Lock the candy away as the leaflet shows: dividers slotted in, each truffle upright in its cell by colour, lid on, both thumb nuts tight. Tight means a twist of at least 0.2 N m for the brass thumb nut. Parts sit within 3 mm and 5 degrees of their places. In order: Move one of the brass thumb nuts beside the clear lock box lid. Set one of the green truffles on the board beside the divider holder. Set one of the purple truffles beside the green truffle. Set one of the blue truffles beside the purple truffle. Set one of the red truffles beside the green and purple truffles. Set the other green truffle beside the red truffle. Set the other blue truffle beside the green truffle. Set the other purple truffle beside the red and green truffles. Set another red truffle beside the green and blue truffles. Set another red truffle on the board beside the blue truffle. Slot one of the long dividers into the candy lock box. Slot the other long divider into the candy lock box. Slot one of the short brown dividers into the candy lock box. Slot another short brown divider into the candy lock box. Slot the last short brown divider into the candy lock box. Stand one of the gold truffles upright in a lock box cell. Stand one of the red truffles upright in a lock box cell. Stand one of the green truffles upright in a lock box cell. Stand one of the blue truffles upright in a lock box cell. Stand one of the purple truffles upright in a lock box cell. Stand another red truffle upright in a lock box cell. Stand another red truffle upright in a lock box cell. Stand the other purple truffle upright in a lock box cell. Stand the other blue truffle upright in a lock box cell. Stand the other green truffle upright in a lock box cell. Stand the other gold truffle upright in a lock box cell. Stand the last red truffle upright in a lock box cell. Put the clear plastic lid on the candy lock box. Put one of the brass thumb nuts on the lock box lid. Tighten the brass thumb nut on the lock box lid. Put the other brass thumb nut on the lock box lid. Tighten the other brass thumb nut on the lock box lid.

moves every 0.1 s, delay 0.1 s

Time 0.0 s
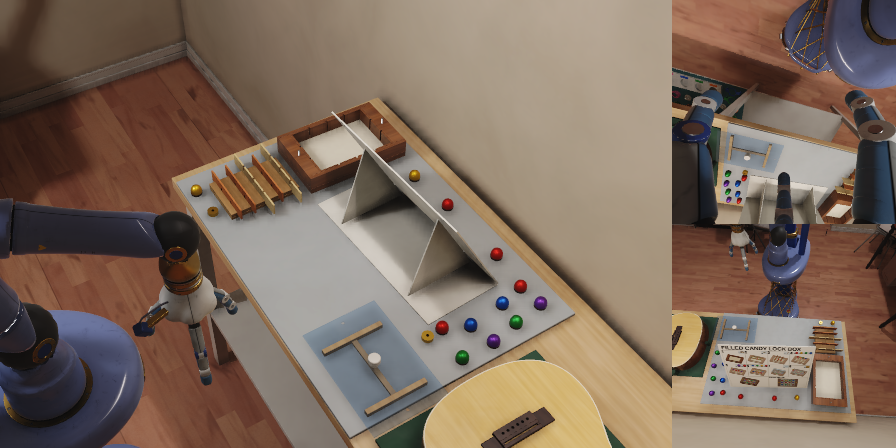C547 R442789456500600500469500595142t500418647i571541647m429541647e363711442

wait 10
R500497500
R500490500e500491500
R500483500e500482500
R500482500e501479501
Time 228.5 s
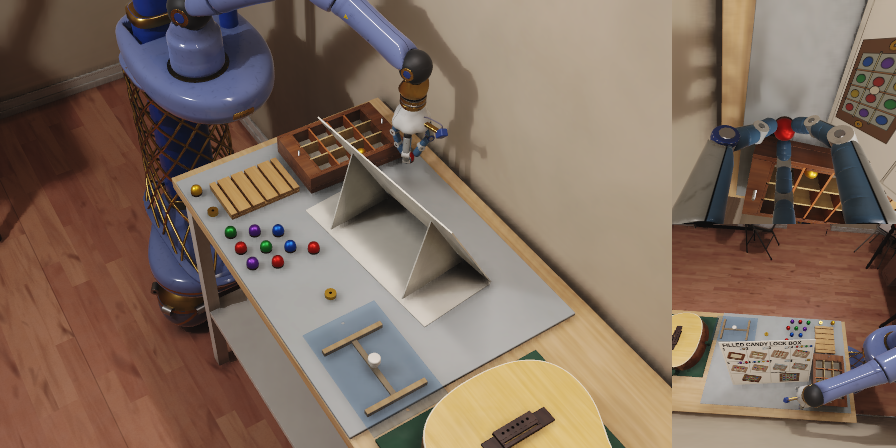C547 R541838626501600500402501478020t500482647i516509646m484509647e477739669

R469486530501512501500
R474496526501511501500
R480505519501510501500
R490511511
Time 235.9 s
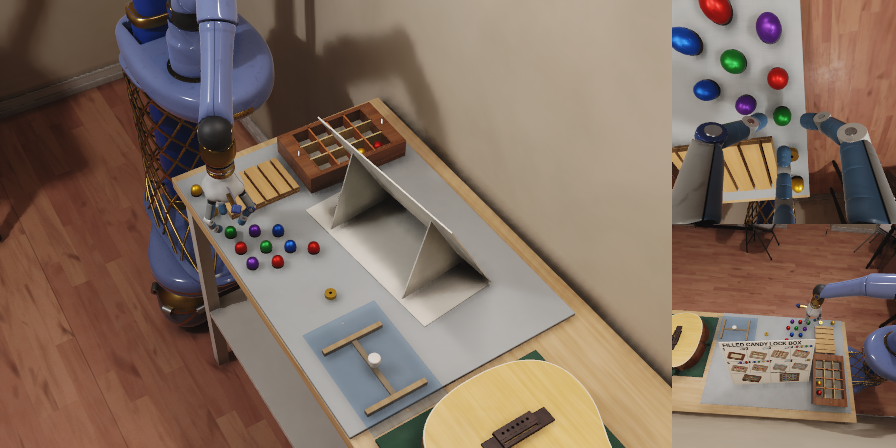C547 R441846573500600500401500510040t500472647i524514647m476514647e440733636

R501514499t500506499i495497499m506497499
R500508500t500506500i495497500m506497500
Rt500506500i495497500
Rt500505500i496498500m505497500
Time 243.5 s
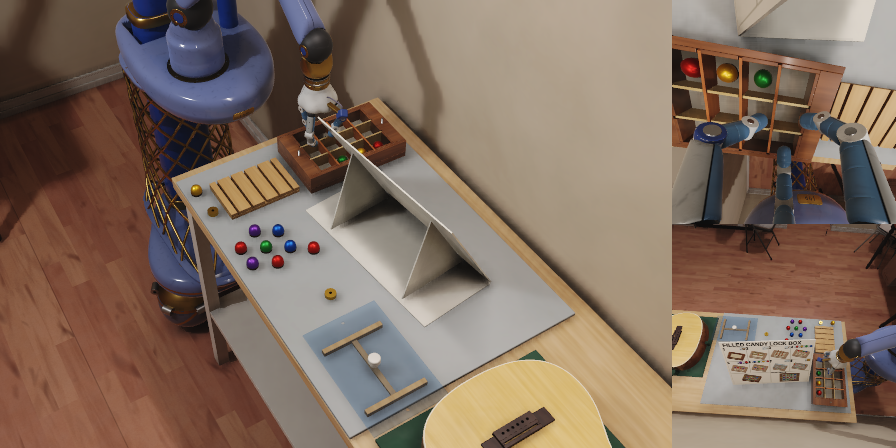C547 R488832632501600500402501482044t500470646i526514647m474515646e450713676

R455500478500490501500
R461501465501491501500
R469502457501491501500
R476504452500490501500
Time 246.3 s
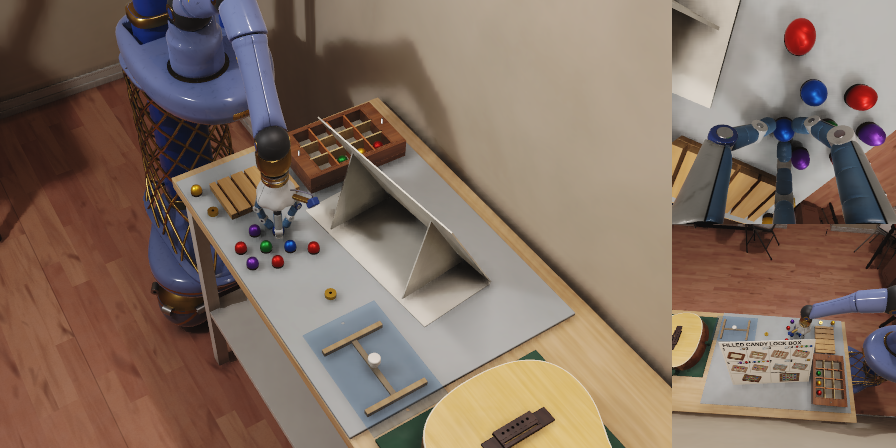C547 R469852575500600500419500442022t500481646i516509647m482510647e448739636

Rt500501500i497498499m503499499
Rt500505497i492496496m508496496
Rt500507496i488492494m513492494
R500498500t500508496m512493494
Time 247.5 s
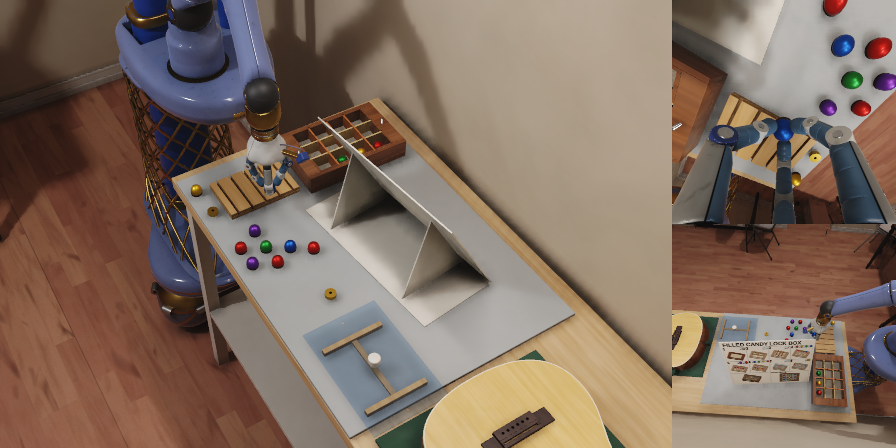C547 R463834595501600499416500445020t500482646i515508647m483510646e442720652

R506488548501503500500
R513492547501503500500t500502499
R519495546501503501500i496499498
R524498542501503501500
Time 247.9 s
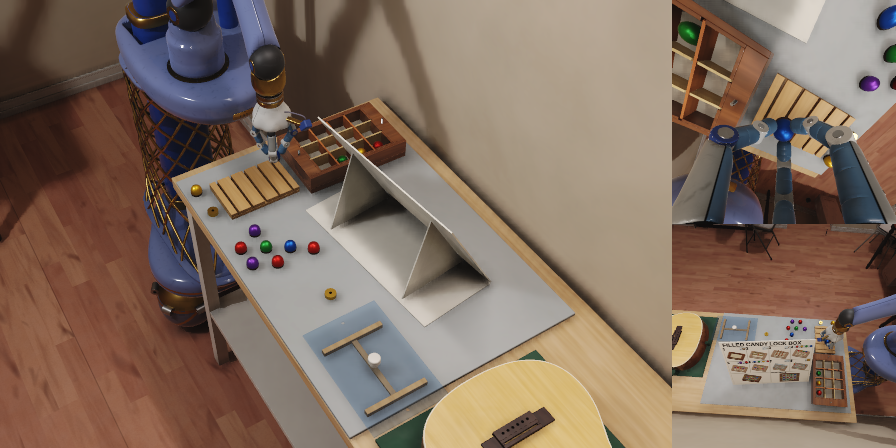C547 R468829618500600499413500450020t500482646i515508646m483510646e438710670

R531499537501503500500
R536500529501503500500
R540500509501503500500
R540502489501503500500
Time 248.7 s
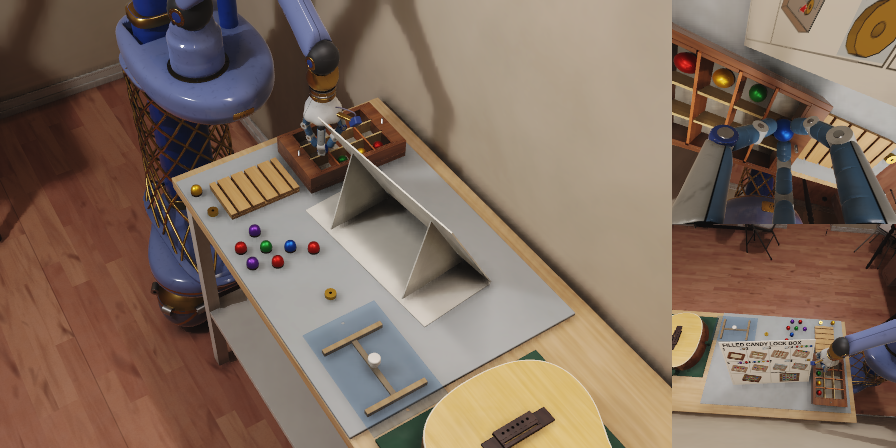C547 R494834622499600500410499457020t500482646i515508646m483510646e452717669

R500508498
hold
R500500500
hold
hold
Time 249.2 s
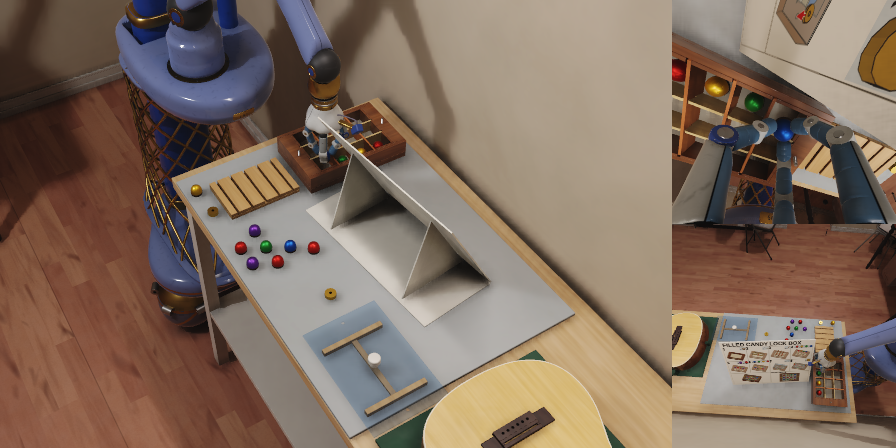C547 R495838621500600500410500457020t500482646i515508646m483510646e455719667

R501504499
R503508498
R503508498
R501507499
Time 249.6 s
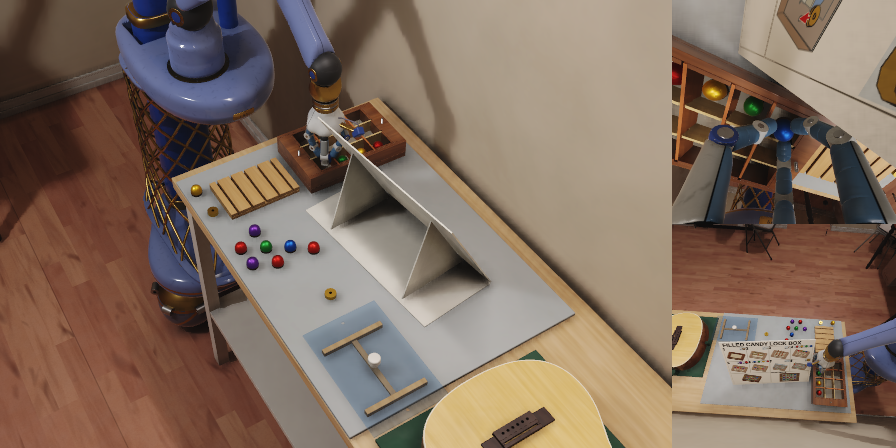C547 R496840621500600500410500457020t500482646i515508646m483510646e456721665

hold
hold
hold
Rt500501499i498499499m502499499
Rt500499500i499500500m501500500
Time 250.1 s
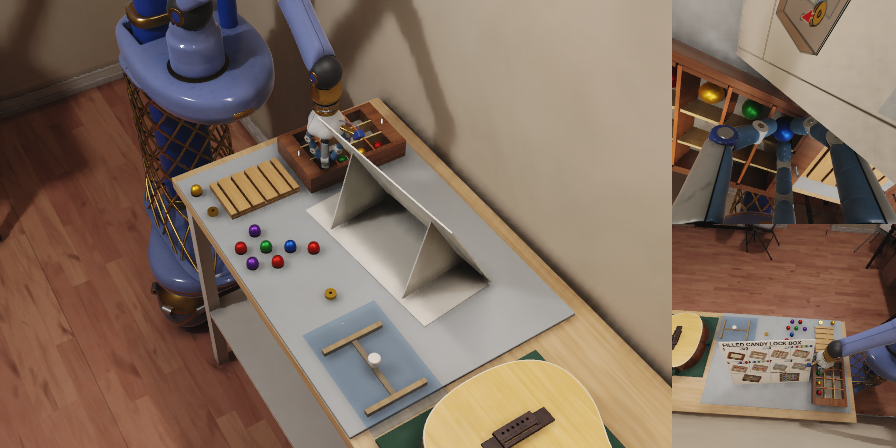C547 R496841621500600500410500457021t500482646i515509646m483510646e457721665

Ri501501500m499500500
Rt500498500i502501500m498501500
Rt500498500i502501500m498501500
Rt500497500i504502500m497502500
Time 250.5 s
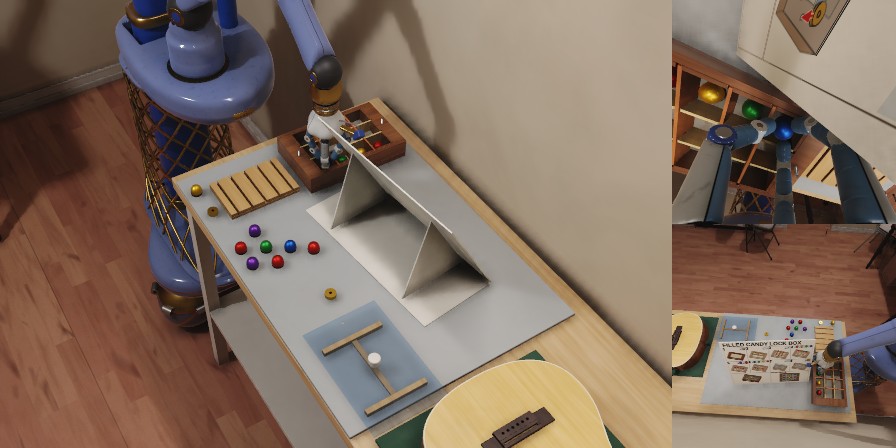C547 R496841621500600500410500457024t500480646i516509646m482510646e457721665

Rt500497500i504502500
Ri503502500
Ri503502501
Ri503502501
hold
Ri503502501
R500497500i504502501
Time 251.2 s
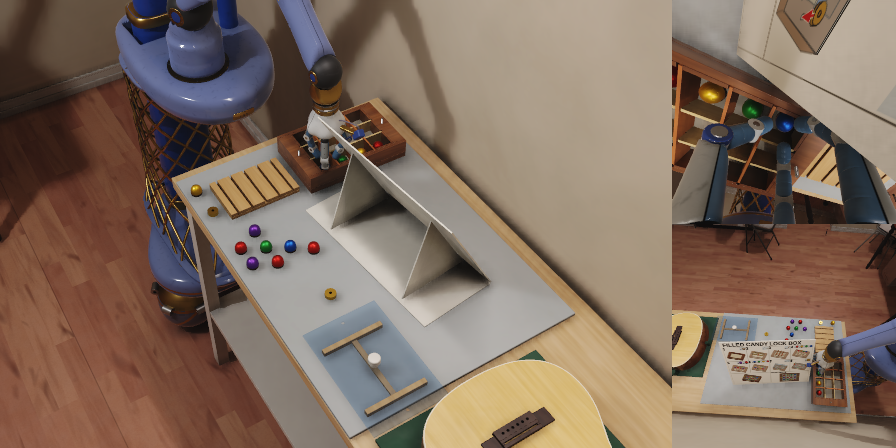C547 R496841621500600500410500457030t500477646i519511646m479512647e457721665

R500491500
R500488500t500499501i501501501
R500490500i499499500
R500493500
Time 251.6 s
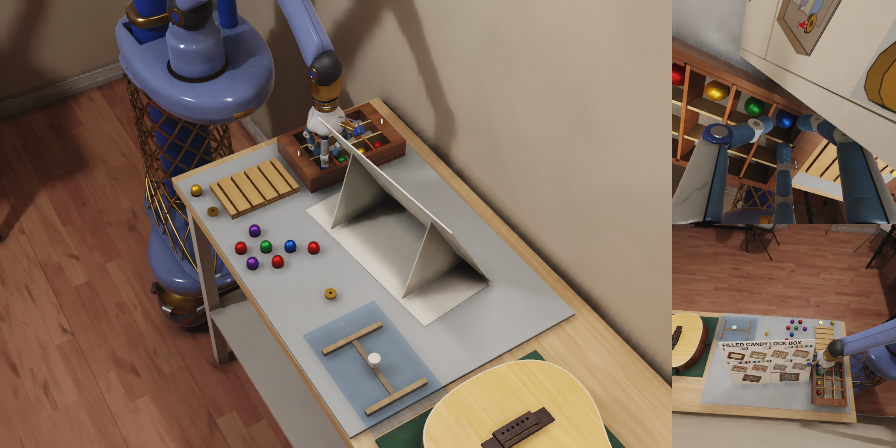C547 R496838621500600500410500457033t500477646i522513647m479512647e455720666

hold
hold
hold
hold
hold
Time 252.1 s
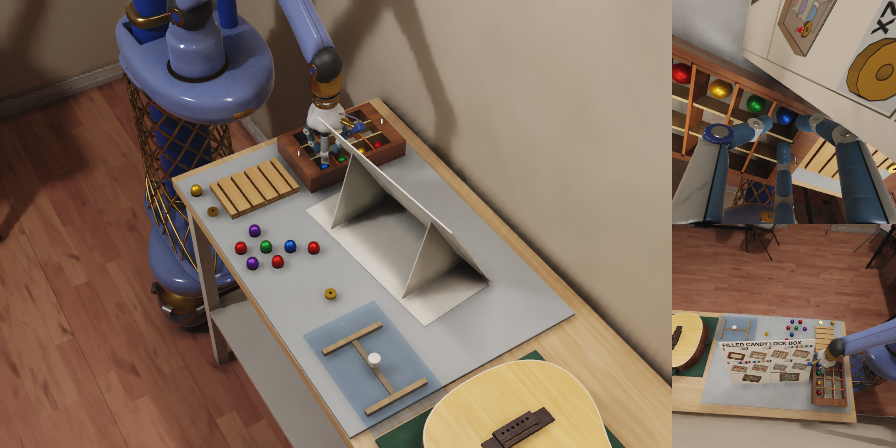C547 R496836621500600500410500457032t500476647i521512647m479512647e455719667

R494492506t500495500i504503500m496503500
R486484514t500494500i505503500m495503500
R474486523500499500500
R465494526
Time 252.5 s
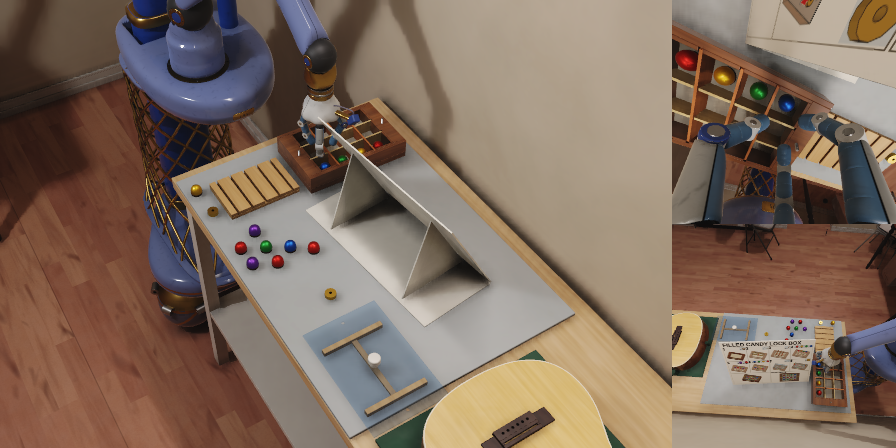C547 R489832626501600499410500456042t500471647i525514647m475514647e449714672

R459498511500499501500
R457500490500498501500
R461501472
R468501463501499500500
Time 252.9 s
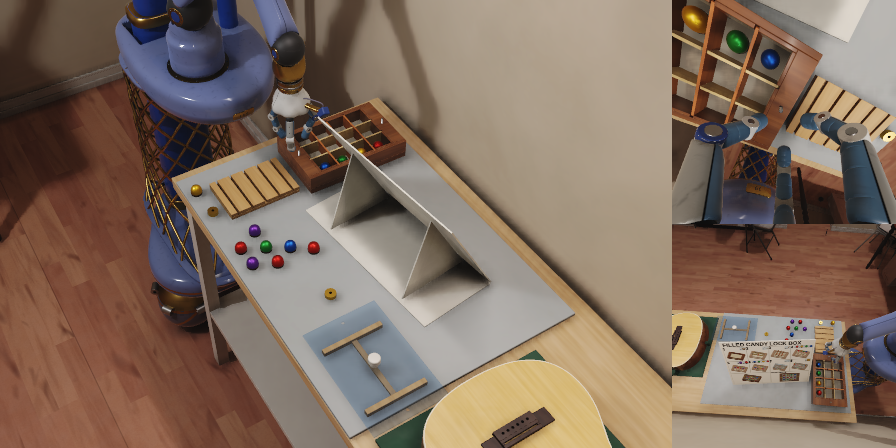C547 R474831626500600499411500454044t500470647i526515647m474515647e441710674

R473502457
R476505455500499501500
R480508454500498501500
R483510453
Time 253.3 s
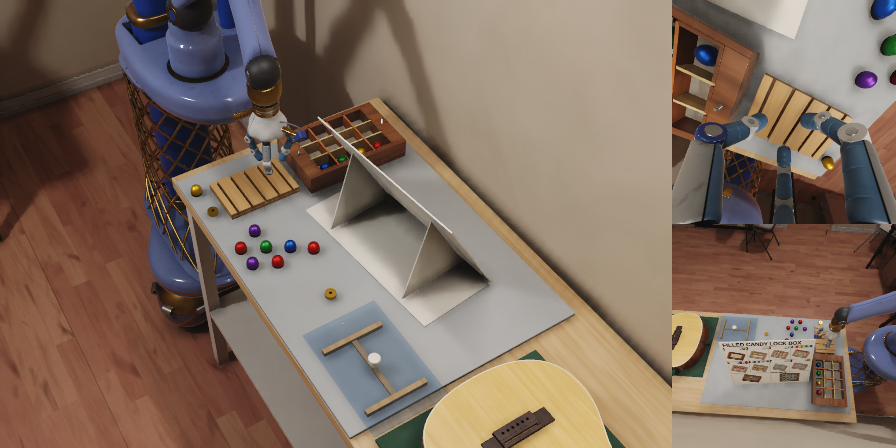C547 R461834604500600501412500452044t500470647i526515647m474515647e440715660

R485512453499499500500
R487514454
R490514456499499500500
R493514460
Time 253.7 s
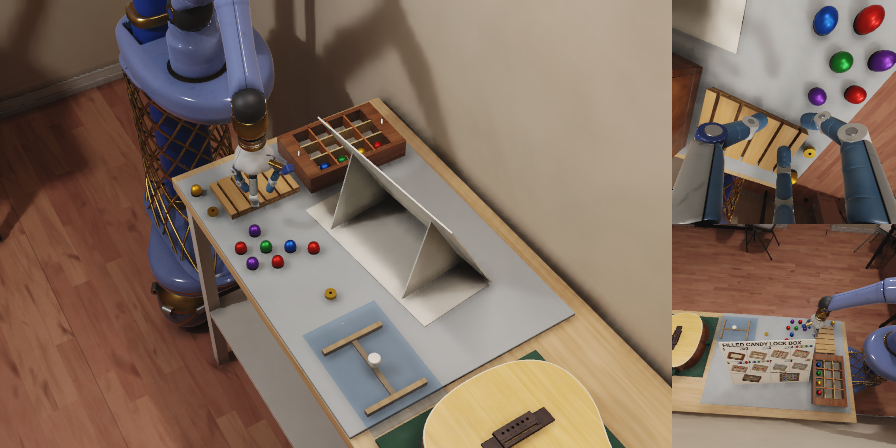C547 R456839586500600501413500451044t500470647i526515647m474515647e441722649

R495511471499499500500
R497507482
R499503492
hold
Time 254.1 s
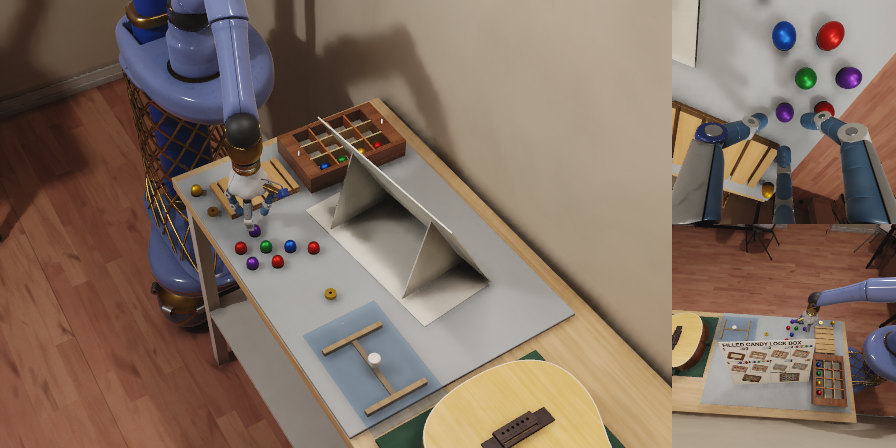C547 R454843575500600501413500450044t500470647i526515647m474515647e441731639

R501499500
hold
R500500500
hold
hold
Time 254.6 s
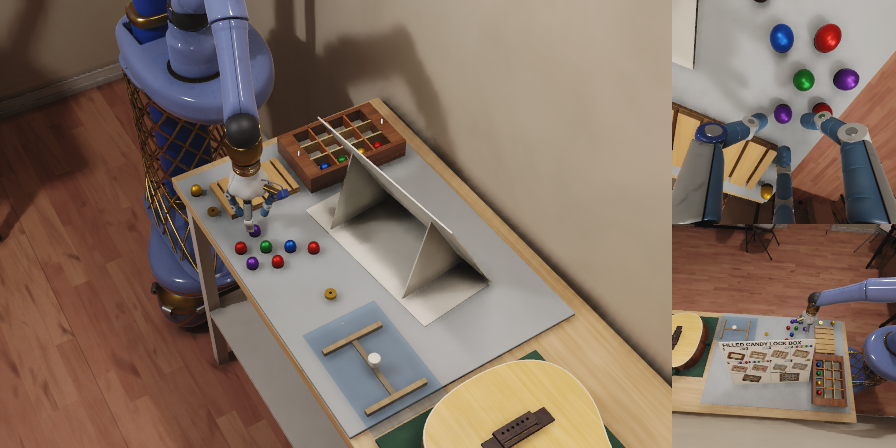C547 R454843575500600500413500450044t500470647i526515647m474515647e441731639

R502510500t500504500i497498500m503499500
R503519500t500506500i495497500m505497500
R502520499e499509491
R501515500t500506500i495497500m504497500e498506493
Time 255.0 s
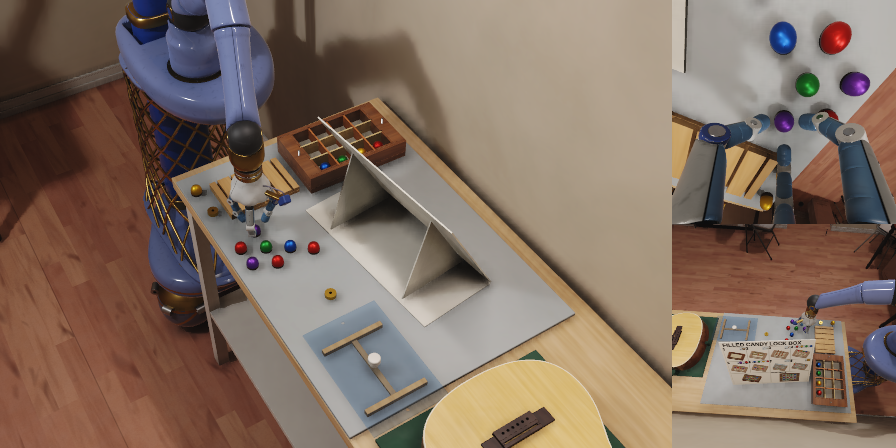C547 R455850574500600500413500450035t500475647i522513647m478513647e442735636

R500508500t500506500i495497500m505497500e500504497
Rt500506500i495497500
Rt500506500i495497500m505497500
Rt500506500i495497500m505497500
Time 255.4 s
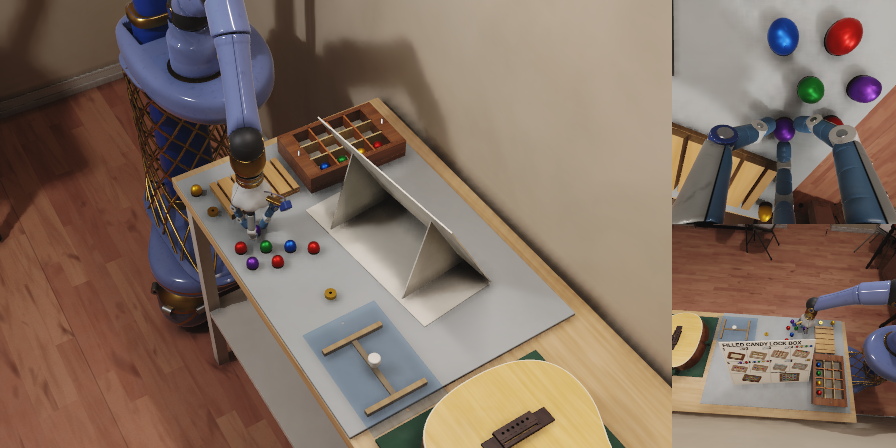C547 R455852574500600500413500450024t500481647i518510647m482510647e442736635

Rt500501500i497498500m501500500
Rt500504498i494497497m505497497
Rt500508495i490494494m510494494
Rt500509495i489494493m512493494
Rt500507497i491495496m509495496
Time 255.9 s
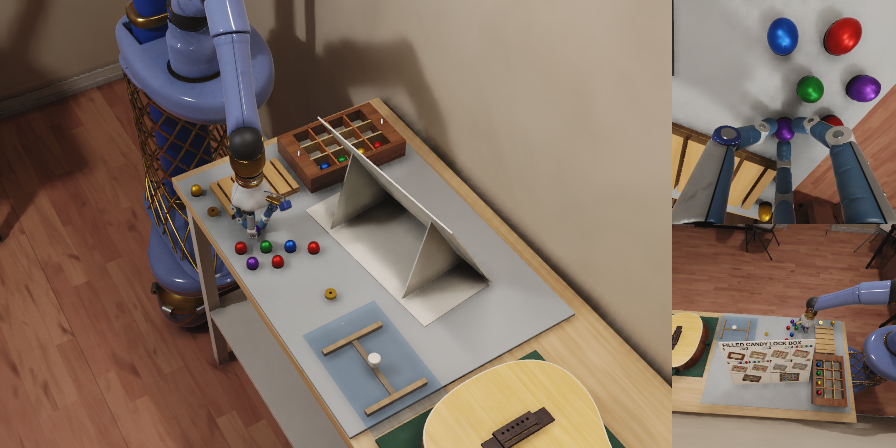C547 R455852574500600500413500450020t500483647i516509647m483509647e442736635

Ri492495496
R500497500
R500487501t500505498i493496497m507496497
R501476505500499500500t500504498i494497497m506497497
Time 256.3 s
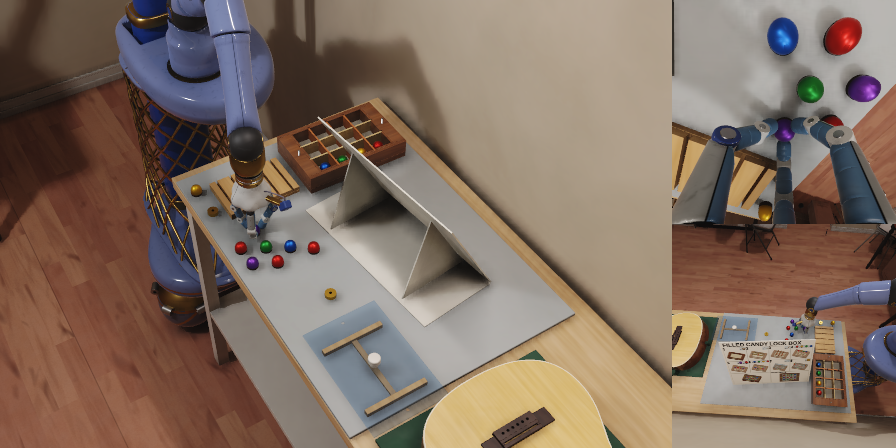C547 R455851574500600500413500450020t500483647i515509647m484509646e442735635

R504474521500498500500i495497498m505497498
R508477537500497500500
R510481546500497500500i495498498
R511485548500497500500
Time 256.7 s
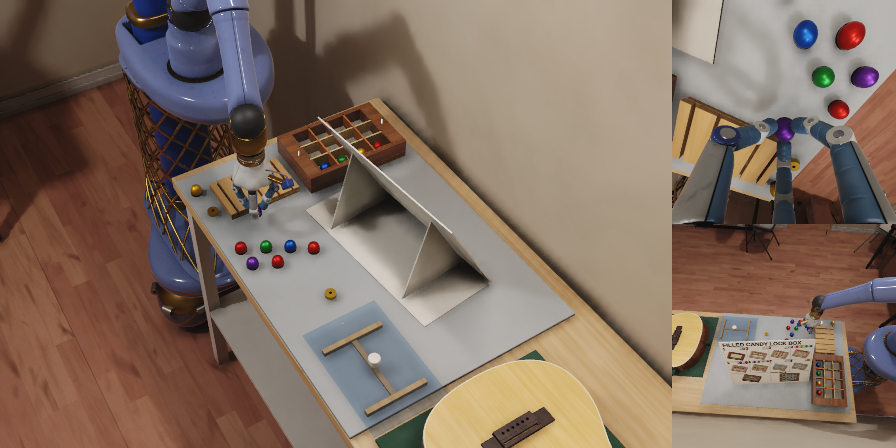C547 R457840586500600499415500448020t500483646i516509647m483510647e440722648

R511487548501497500500t500504499m505497498
R511487548501497500500
R513488547501497500500t500503499i496497498
R516488547501497500500
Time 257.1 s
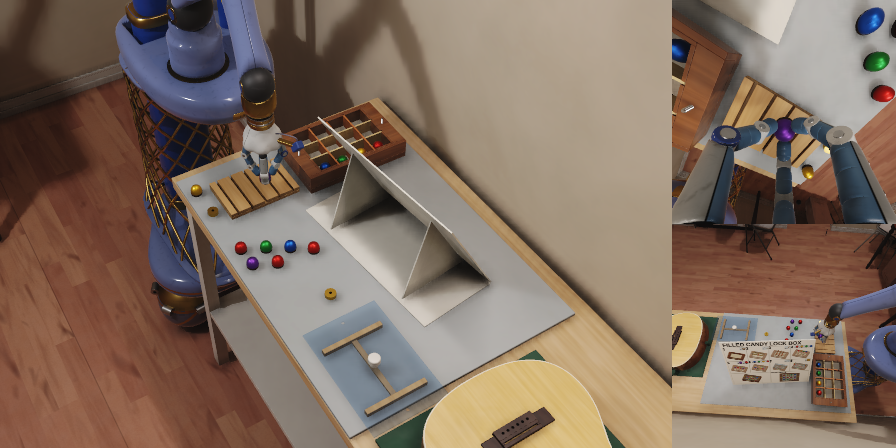C547 R462834607501600499417500444020t500483647i516509647m483510647e438713663

R521489544501497501500m504497498
R526490541501497501500i496498498
R534494532501496500500
R541499524501496500500
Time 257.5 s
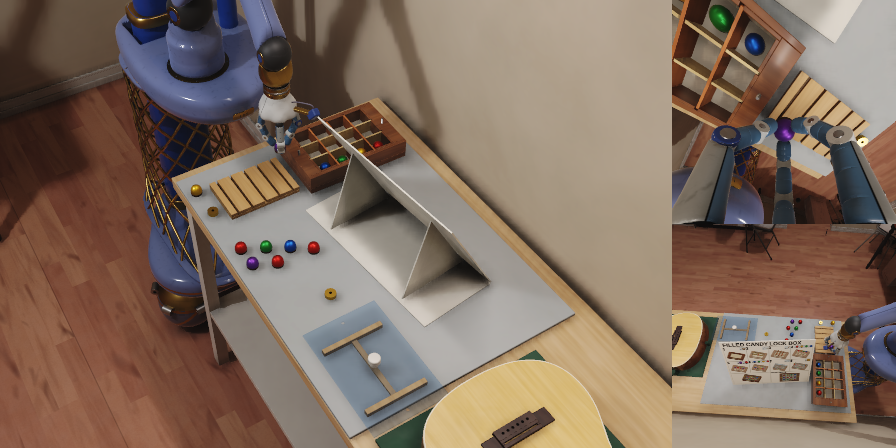C547 R472829626500600499420499440021t500483647i516509647m483509647e438709674

R540509515501496500500
R533517510501497500500
R519519505
R507516502
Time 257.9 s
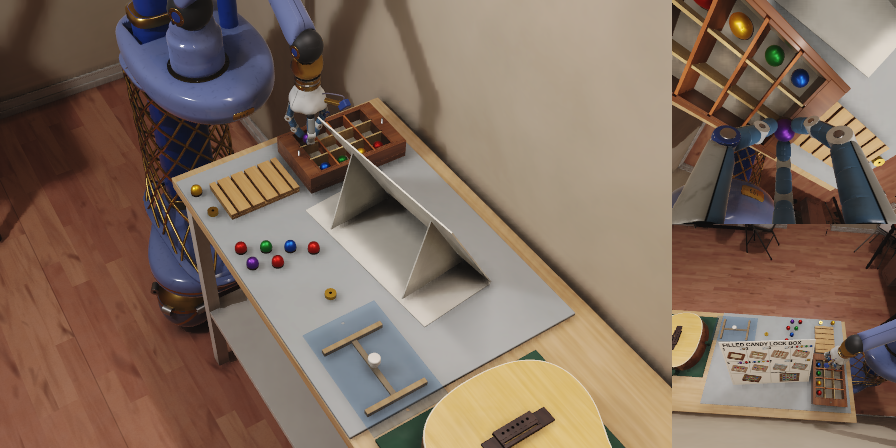C547 R487833632499600500423499436021t500483647i516509647m483509647e446712673

R501508500
R500502500
hold
hold
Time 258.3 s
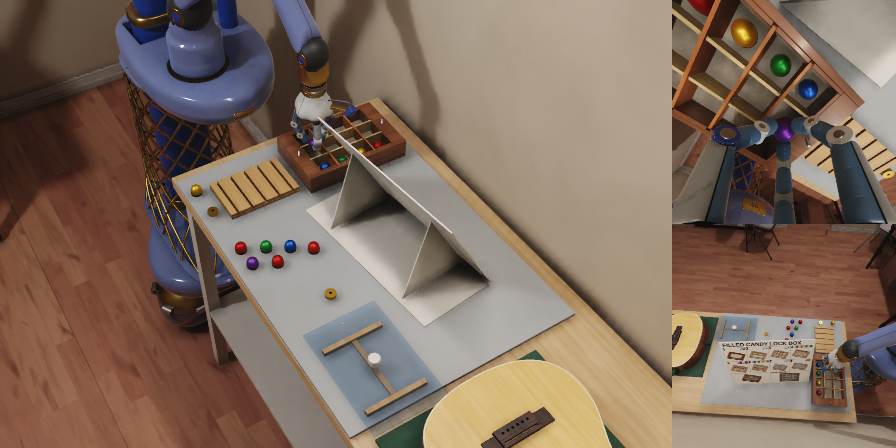C547 R488838632500600500423500436021t500483647i516509647m483509647e449714671

hold
R500504499
R501508499
R501509499
R500506499
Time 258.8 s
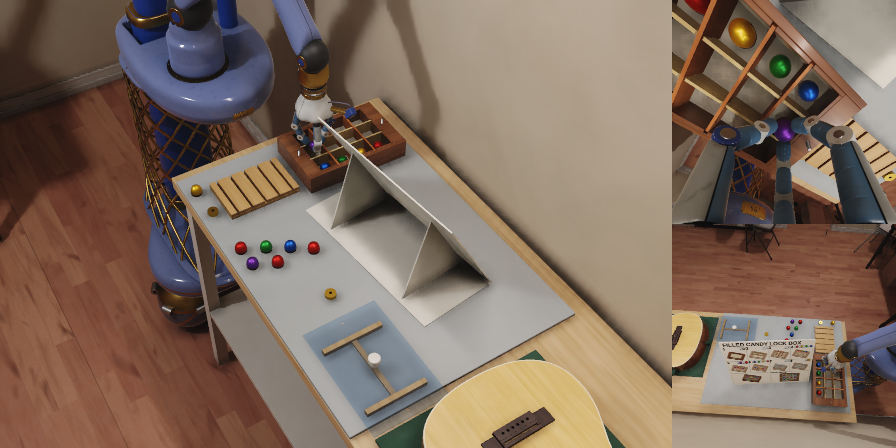C547 R489840632500600500423500436021t500483647i516509647m483509647e450715670

R500503500
R500501500
hold
hold
